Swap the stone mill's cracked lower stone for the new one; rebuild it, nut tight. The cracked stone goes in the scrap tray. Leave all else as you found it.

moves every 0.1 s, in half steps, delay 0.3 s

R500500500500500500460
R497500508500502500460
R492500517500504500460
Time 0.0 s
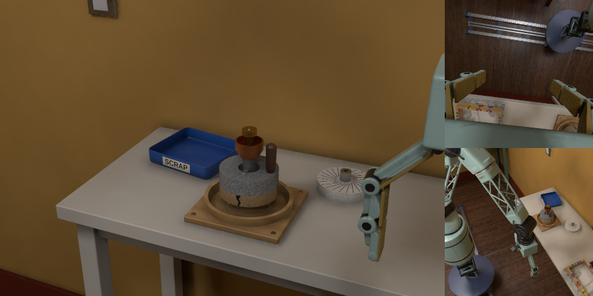C526 R566602387500600500409500541176e492427373

R484500538500510500460
R475500560500516500460
R467500581500520500460
R461500592500522500460
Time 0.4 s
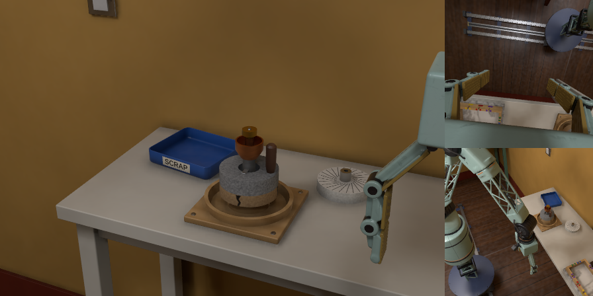C526 R565602390500600500410500544153e492427374

R461500598502524500460
R461502600502526500460
R461502600502526502460
R458502602504526502472
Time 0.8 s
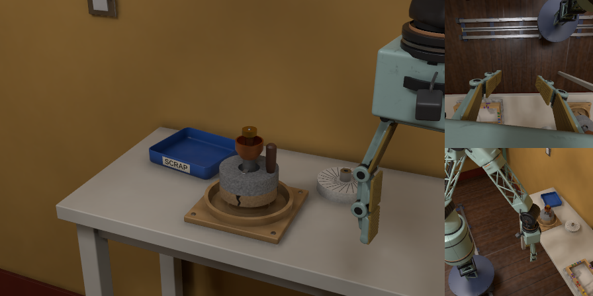C526 R558602408501600499418501557096e488426383

R459502600504524500500
R459500600504524500500
R461500600504526502500
R461502600504526502500
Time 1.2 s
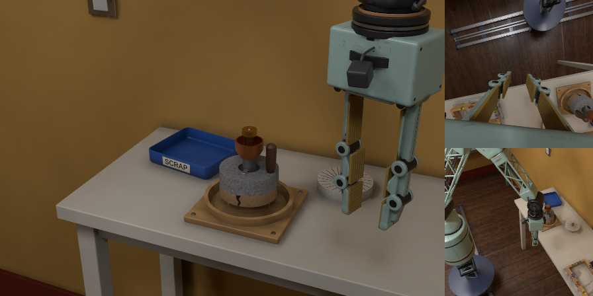C526 R549603430501600498431502573046e483427395

R459502600504526502500
R458502602506524501500
R461502600506524501500
R461502600504526502500
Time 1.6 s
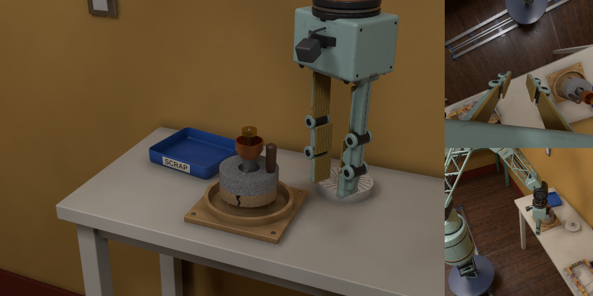C526 R540603452501600498447502585046e479428407

R461500600504526502500
R460502602504526500500
R459502600504524500500
R460502602504524502500
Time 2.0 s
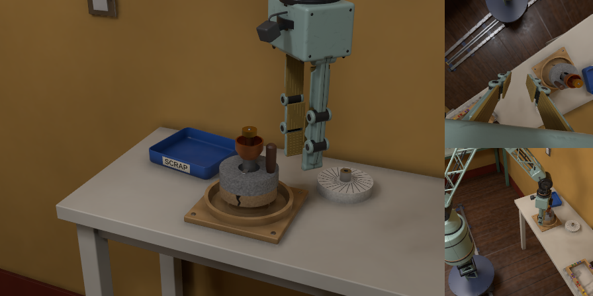C526 R531603474501600498464502593046e474431419

R461500600504526502500
R459502598504526500500
R461504594504524500500
R466506585504520500500
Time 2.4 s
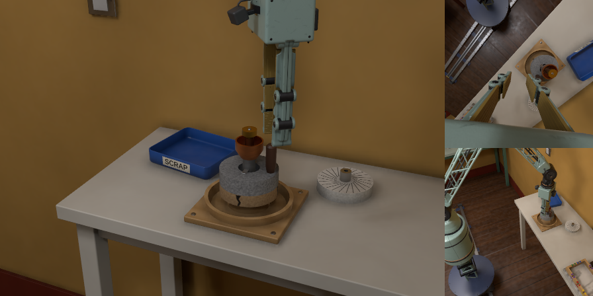C526 R523603495500600498483502599046e470435431

R477508564506516501500
R486510539506510503500
R494510515
R499510506
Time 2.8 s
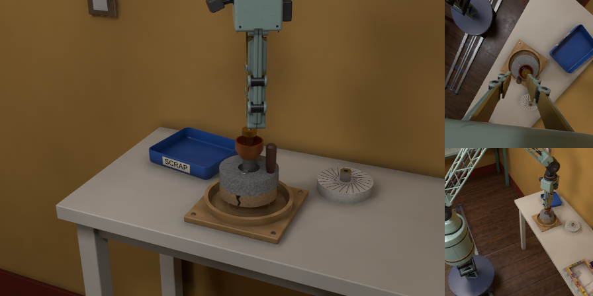C526 R515604515501600498500502600046e465440443

R500504500502500500500
hold
hold
hold
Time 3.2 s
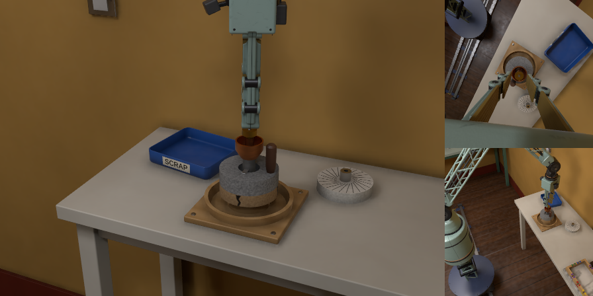C526 R513606518500600499503501600046e465442446

R500506500
R498514502
R498526502
R498530502
R500526500
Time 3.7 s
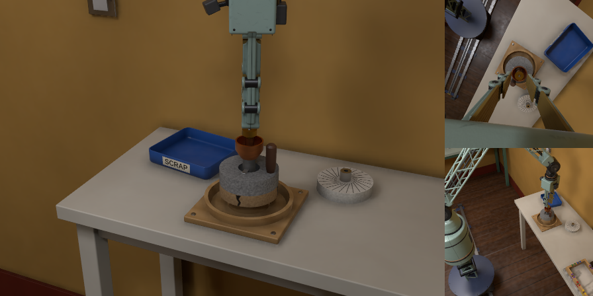C526 R513606518500600500503500600046e465442446

R500518500
R500510498
hold
hold
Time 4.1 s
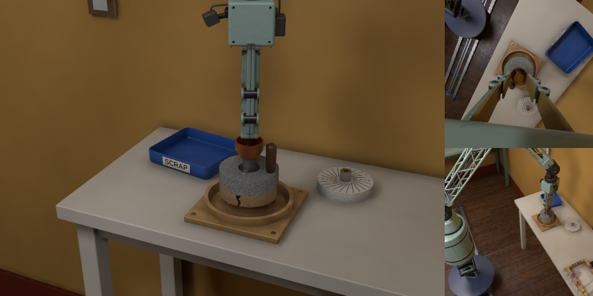C526 R513612519500600500503500600046e467445448

R500498500500500500460
R500500502500500500460
R500500500500500500460
R500500500500500500460
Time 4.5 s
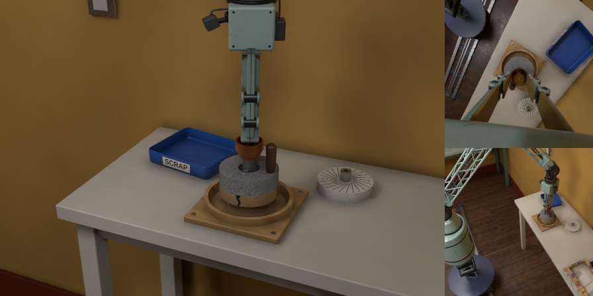C526 R513613518500600500503500600046e467445449

hold
hold
hold
hold
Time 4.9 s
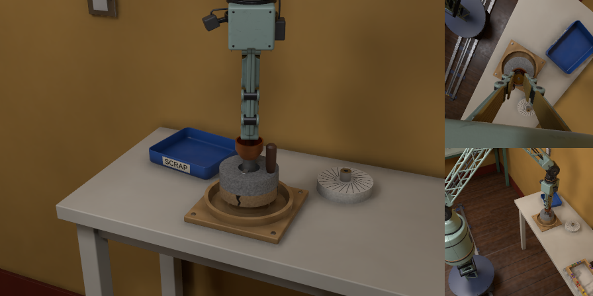C526 R513613519500600500503500600027e467445449

R500500500500466500500
R500500500500430500500
R500500500500418500500
R500500500500418500500
R500498500500418500500
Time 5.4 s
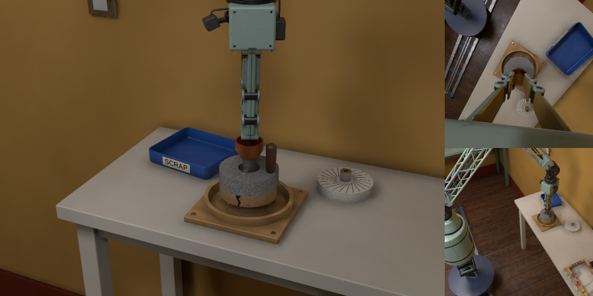C526 R513613519500600500494500600027e467446449

R500498500500418500500
R500498500500418500500
R500498500500418500500
R500498500500420500500
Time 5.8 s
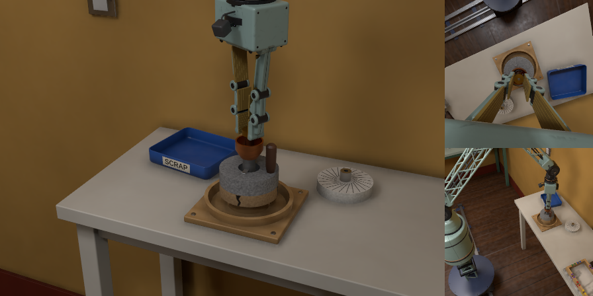C526 R513613519500600500437500577027e467445449

R500498500500420500500
R500498500500418500500
R500498500500418500500
R500498500500418500500
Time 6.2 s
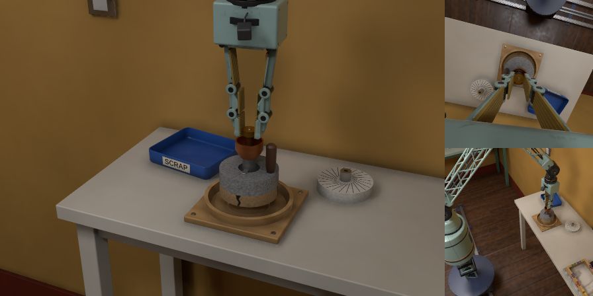C526 R513613519500600500403500526027e467445449

R500498500500420500500
R500498500500420500500
R500498500500418500500
R500498500500418500500
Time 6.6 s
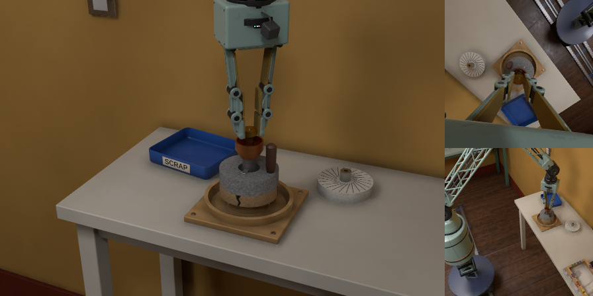C526 R513613519500600500407500464027e467445449

R500498500500420500500
R500498500500420500500
R500498500500418500500
R500498500500418500500
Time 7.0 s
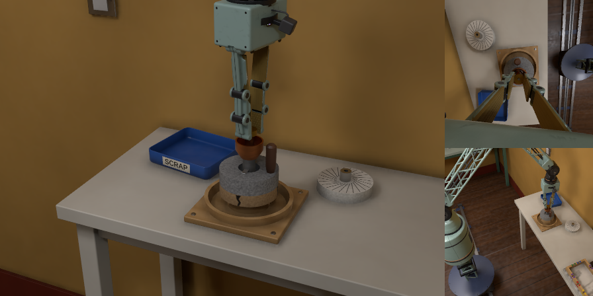C526 R513613519500600500445500417027e467445449

R500498500500418500500
R500498500500422500500
R500498500500450500500
hold
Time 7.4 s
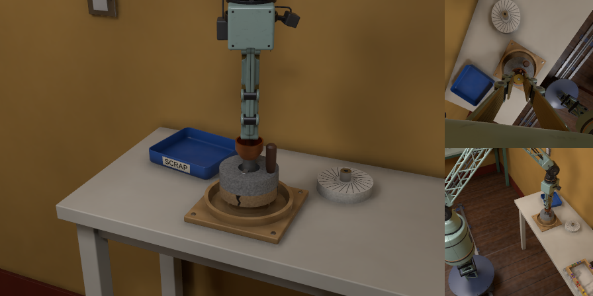C526 R513613519500600500496500400027e467445449

R500498500500498500500
hold
R500498500500500500510
R500498500500500500509
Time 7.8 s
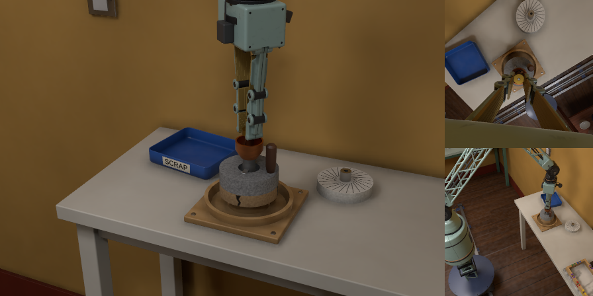C526 R513613519500600500540500408027e467445449

hold
hold
R500502500500504500500
R500502500500532500500
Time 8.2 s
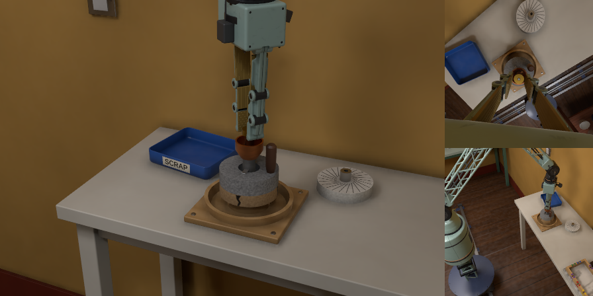C526 R513613519500600500540500408036e467445449

R500500500500564500500
R500500500500578500500
R500500500500582500500
R500500500500582500500
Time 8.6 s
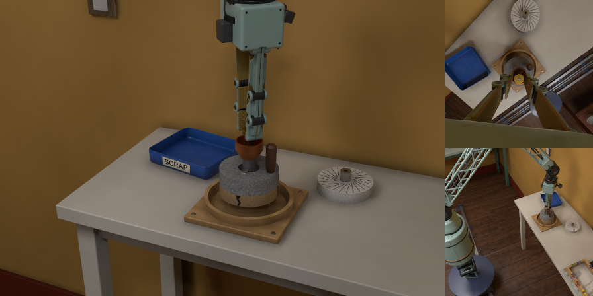C526 R513613519500600500524500403036e467445449

R500500500500582500500
R500500500500582500500
R500500500500582500500
R500500500500582500500
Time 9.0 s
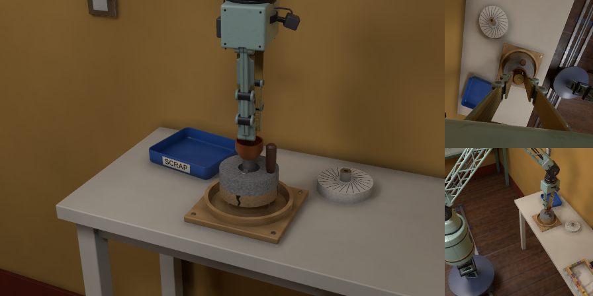C526 R513613519500600500463500407036e467445449

R498500500500580500500
R500500500500580500500
R500500500500582500500
R500500500500582500500
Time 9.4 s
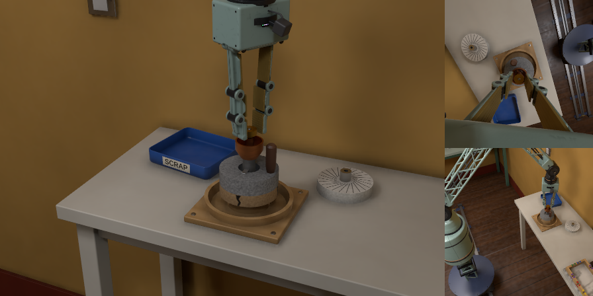C526 R513613519500600500416500446036e467445449

R500500500500582500500
R500500500500580500500
R500500500500580500500
R500500500500582500500
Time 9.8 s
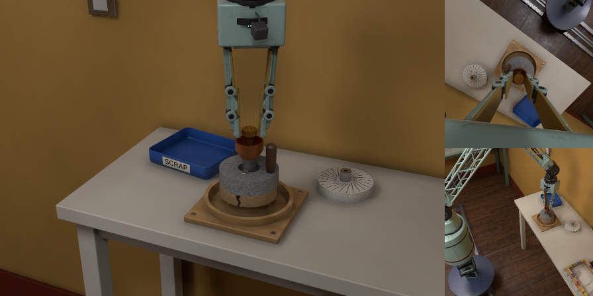C526 R513613519500600500400500506036e467445449

R500500500500582500500
R500500500500582500500
R500500500500582500500
R500500500500582500500
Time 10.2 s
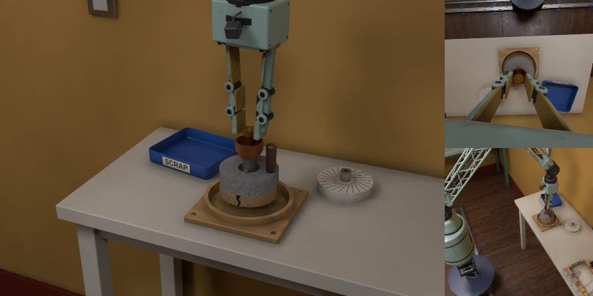C526 R513613519500600500422500563036e467445449

R500500500502582500500
R500500500502580500500
R500500498500580500500
R500500500500582500500
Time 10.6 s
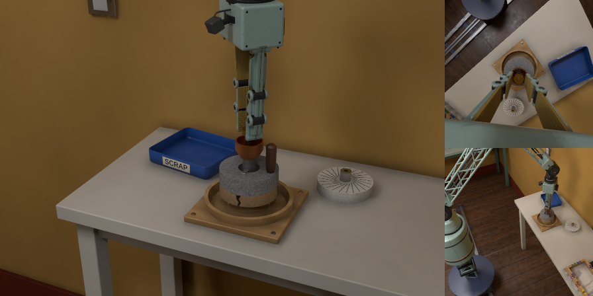C526 R513613519500600500474500597036e467445449

R500500500500582500500
R500498500500582500500
R500500500500580500500
R500500500500582500500
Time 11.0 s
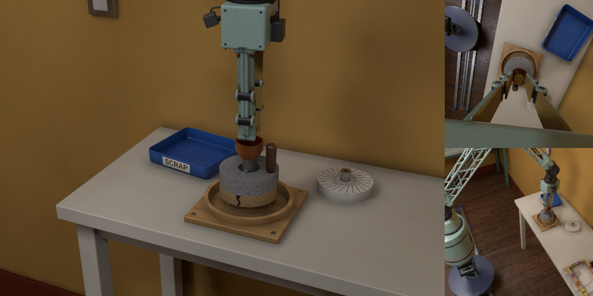C526 R513613519500600500528500596036e467445449

R500500500500582500500
R500500500500580500500
R500500500500582500500
R500500500500582500500
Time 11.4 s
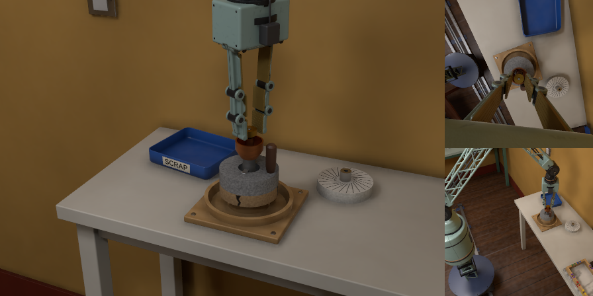C526 R513613519500600500584500555036e467445449

R500500500500580500500
R500500500500580500500
R500500500500558500500
hold
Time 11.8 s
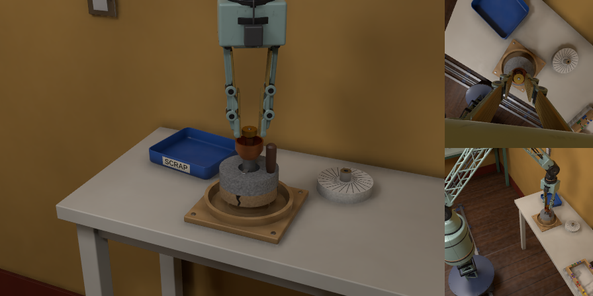C526 R513613519500600500600500496036e467445449

hold
R500500500500500500464
hold
hold
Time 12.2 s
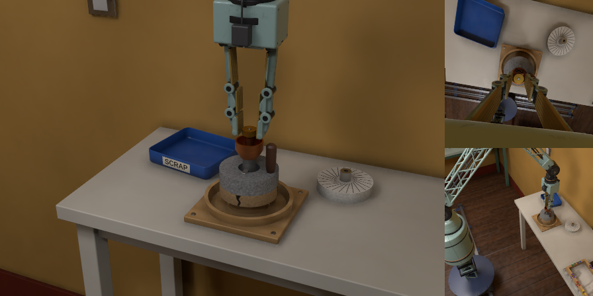C526 R513613519500600500593500463036e467445449

R500500500
R500500500500498500500
R500500500500474500500
R500500500500442500500
